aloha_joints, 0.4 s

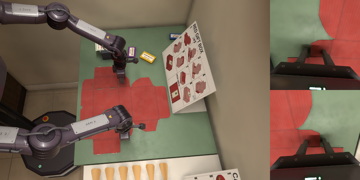R joints 71 9 -106 36 -62 6 -59, 593 -136 14, 0 6 -100, -1 -100 -6, 50. L joints 70 16 -103 38 -62 5 -67, 597 197 14, 1 -7 -100, -2 -100 7, 50. Torso joints 826. Base. Camera 625 -417 1055, 4 45 -89, 100 -9 0
[1.227, 0.287, -1.793, 0.662, -1.076, 0.092, -1.162, 0.45, 1.236, 0.159, -1.843, 0.627, -1.076, 0.109, -1.033, 0.45, 0.826, 0.000, 0.000, 0.000]

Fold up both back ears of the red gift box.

[1.226, 0.259, -1.791, 0.649, -1.083, 0.091, -1.148, 0.46, 1.233, 0.133, -1.843, 0.609, -1.081, 0.113, -1.026, 0.45, 0.825, 0.000, 0.000, 0.000]
